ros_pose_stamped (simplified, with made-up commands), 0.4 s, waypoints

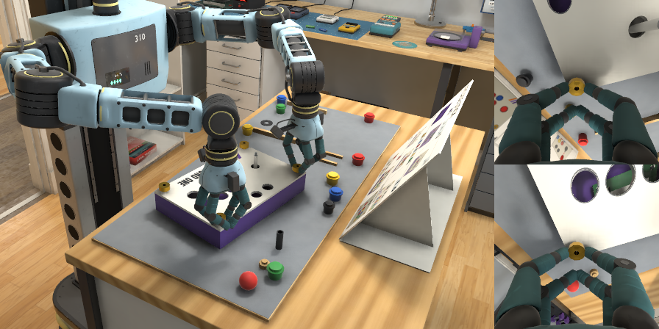R 578 -158 83, 8 -3 -100, 35 94 0, 16, tips 18 -16 129, 19 16 130, -19 5 126, -19 -5 126. L 576 134 85, 3 8 -100, -95 33 0, 16, tips 18 16 129, 19 -16 130, -19 -5 126, -19 5 127. Base. Camera 1082 -743 679, -52 68 -52, 78 63 3
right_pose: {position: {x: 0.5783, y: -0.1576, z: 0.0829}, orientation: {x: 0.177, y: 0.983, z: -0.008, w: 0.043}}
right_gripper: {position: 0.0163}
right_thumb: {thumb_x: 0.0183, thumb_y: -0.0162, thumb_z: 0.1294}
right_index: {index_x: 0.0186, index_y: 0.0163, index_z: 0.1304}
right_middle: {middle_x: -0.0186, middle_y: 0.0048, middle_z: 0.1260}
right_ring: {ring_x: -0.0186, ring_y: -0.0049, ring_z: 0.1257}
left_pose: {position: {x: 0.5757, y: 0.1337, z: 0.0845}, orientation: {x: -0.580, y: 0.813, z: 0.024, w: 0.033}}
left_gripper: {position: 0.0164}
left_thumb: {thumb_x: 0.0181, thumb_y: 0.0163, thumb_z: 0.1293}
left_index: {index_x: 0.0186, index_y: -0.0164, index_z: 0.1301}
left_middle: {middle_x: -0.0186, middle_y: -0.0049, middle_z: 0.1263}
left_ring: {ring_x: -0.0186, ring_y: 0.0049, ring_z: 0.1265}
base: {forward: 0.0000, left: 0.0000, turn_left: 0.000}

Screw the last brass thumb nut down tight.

right_pose: {position: {x: 0.5766, y: -0.1595, z: 0.0842}, orientation: {x: 0.246, y: 0.968, z: -0.011, w: 0.042}}
right_gripper: {position: 0.0287}
right_thumb: {thumb_x: 0.0183, thumb_y: -0.0243, thumb_z: 0.1302}
right_index: {index_x: 0.0186, index_y: 0.0240, index_z: 0.1307}
right_middle: {middle_x: -0.0186, middle_y: 0.0154, middle_z: 0.1280}
right_ring: {ring_x: -0.0186, ring_y: -0.0149, ring_z: 0.1276}
left_pose: {position: {x: 0.5778, y: 0.1332, z: 0.0852}, orientation: {x: -0.521, y: 0.853, z: 0.022, w: 0.035}}
left_gripper: {position: 0.0281}
left_thumb: {thumb_x: 0.0181, thumb_y: 0.0238, thumb_z: 0.1296}
left_index: {index_x: 0.0186, index_y: -0.0245, index_z: 0.1305}
left_middle: {middle_x: -0.0186, middle_y: -0.0150, middle_z: 0.1278}
left_ring: {ring_x: -0.0186, ring_y: 0.0153, ring_z: 0.1281}
base: {forward: 0.0000, left: 0.0001, turn_left: 0.000}
